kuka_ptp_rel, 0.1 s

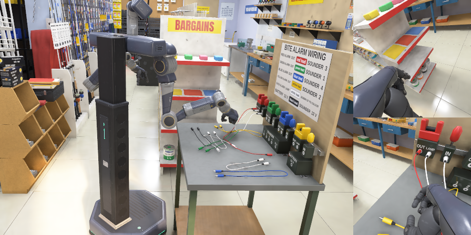R joints 82 12 -35 101 35 -75 5, 428 -427 58, 28 39 -87, 79 -62 -2, 8, tips 17 31 106, 18 64 108, 7 44 74, -9 40 66, -22 39 60. L joints 100 46 -77 131 55 -86 30, 375 288 181, 4 -26 -97, -98 -17 0, 72, tips 15 12 123, 15 -106 124, 6 -44 74, -10 -40 66, -21 -39 59. Torso joints 627. Base. Camera -1055 -1277 661, 72 61 -33, 66 -75 5

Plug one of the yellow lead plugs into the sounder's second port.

R: PTP_REL {A1 0.68, A2 -0.62, A3 0.18, A4 -0.18, A5 2.15, A6 -1.64, A7 -4.06}
R: GRIP(7.7)
